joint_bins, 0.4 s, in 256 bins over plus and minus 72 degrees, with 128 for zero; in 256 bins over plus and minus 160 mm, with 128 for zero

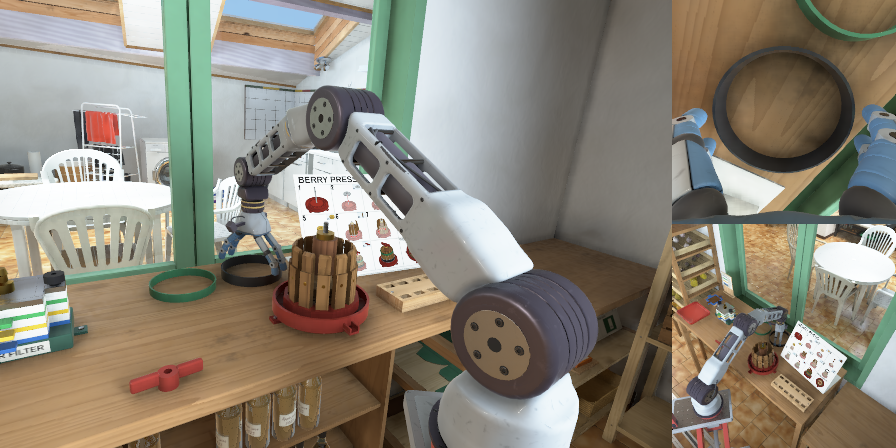R joints 50 53 66 0 61 -24, 735 -544 31, 0 0 -100, 90 -43 0, 126, tips 19 -89 137, 18 90 137, -18 90 136, -18 -90 137. Torso joints 427. Camera 498 414 437, 2 -96 -28, -100 -4 7

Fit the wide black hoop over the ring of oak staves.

128 129 128 128 126 128 255 128 156 136 128 84 136 128 85 136 128 171 136 128
